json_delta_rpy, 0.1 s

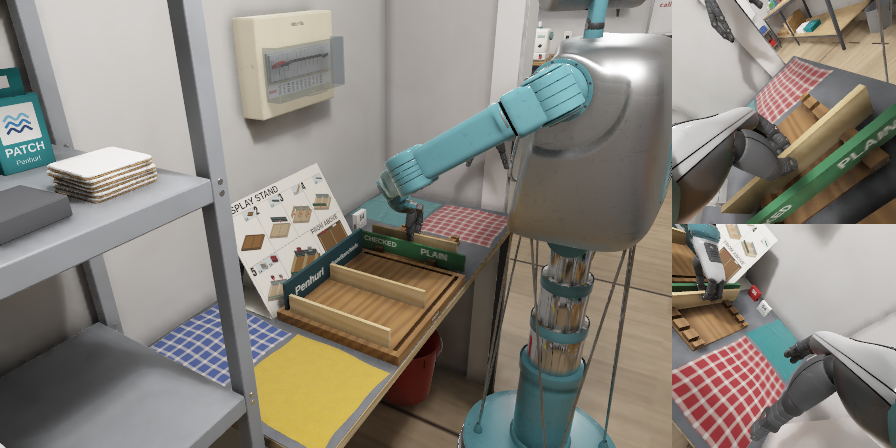R 342 -276 213, 0 0 -100, 97 24 0, 96, tips 15 -12 123, 21 106 124, 4 106 125. L 433 35 61, 0 0 -100, -7 100 0, 5, tips 15 -38 124, 21 -57 125, 4 -57 125. Base. Camera -235 1237 742, 57 -71 -42, -79 -61 -4

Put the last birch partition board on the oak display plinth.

{"left": {"grip": 0.00, "thumb": {"thumb_x": 0.0, "thumb_y": 1.3, "thumb_z": 0.3}}}
